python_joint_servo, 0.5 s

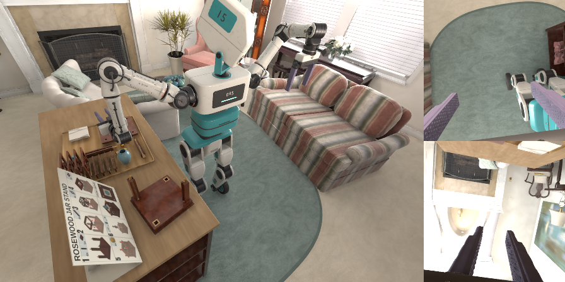R joints 18 129 -101 126 73 -99 -4, -219 -569 1085, -99 -16 -1, 16 -99 0, 40. L joints 8 137 23 104 -35 102 -153, 297 324 1267, 0 0 -100, 0 -100 0, 128. Torso joints 390. Base. Camera 826 -606 1716, -59 45 -67, 56 83 6
right.servo_j([0.321, 2.245, -1.763, 2.194, 1.282, -1.722, -0.064])
right.gripper.move(0.040)
left.servo_j([0.143, 2.390, 0.408, 1.821, -0.614, 1.780, -2.664])
left.gripper.move(0.128)
torso.move(0.390)
base.move(0.000, 0.000, 0.000)

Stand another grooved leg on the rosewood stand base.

right.servo_j([0.320, 2.244, -1.759, 2.194, 1.284, -1.726, -0.064])
left.servo_j([0.138, 2.391, 0.408, 1.817, -0.615, 1.778, -2.666])
base.move(-0.101, 0.000, -0.001)
